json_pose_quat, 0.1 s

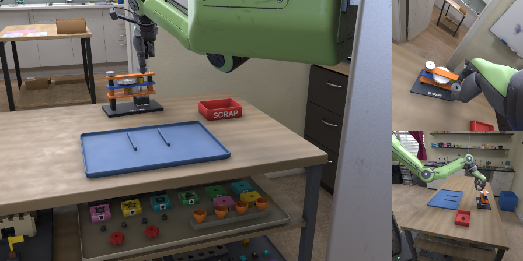R 625 -440 1002, 0 0 -100, 66 -75 0, 10, tips 15 30 124, 16 65 125, 6 44 64, -10 42 57. Base. Camera -135 445 1245, 51 -78 -36, -84 -54 -1
{"arm": {"position": [0.625, -0.440, 1.002], "rotation": [0.001, -0.935, -0.354, 0.001], "gripper": 0.010, "thumb": [0.015, 0.030, 0.124], "index": [0.016, 0.065, 0.125], "middle": [0.006, 0.044, 0.064], "ring": [-0.010, 0.042, 0.057]}, "base": [0.000, 0.000, 0.000]}

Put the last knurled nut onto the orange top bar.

{"arm": {"position": [0.639, -0.477, 1.013], "rotation": [0.001, -0.942, -0.337, 0.001], "gripper": 0.000, "thumb": [0.016, 0.044, 0.120], "index": [0.017, 0.051, 0.121], "middle": [0.006, 0.045, 0.063], "ring": [-0.010, 0.042, 0.056]}}
